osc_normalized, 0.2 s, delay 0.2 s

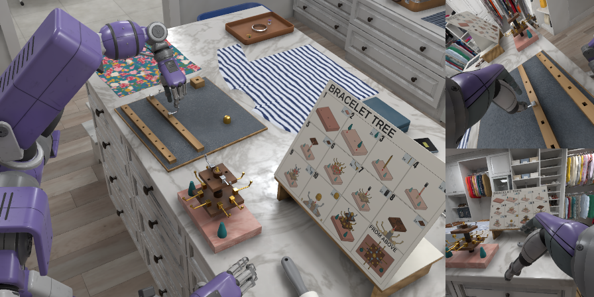R 474 -220 1041, 20 74 -64, 91 11 41, 96, tips 15 -12 123, 21 106 124, 4 106 125, -13 107 122. L 422 519 987, 0 -1 -100, -47 88 -1, 11, tips 15 -29 125, 15 -65 126, 6 -44 74, -10 -40 66. Base. Camera 388 -826 1904, 11 76 -64, 99 -15 0

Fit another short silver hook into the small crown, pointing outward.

[0.000, 0.000, 0.000, 0.000, 0.000, 0.000, -1.00, 0.000, 0.000, 0.000, 0.000, 0.000, 0.000, 0.000, 0.000, 0.000, 0.000, 0.000, 0.000, 0.000, 0.000, -0.006, 0.000, 0.000, 0.000, 0.78, 0.000, 0.000, 0.000, 0.000, 0.000, 0.000, 0.000, 0.000, 0.000, 0.000, 0.000, 0.000, 0.000, 0.000, 0.000]
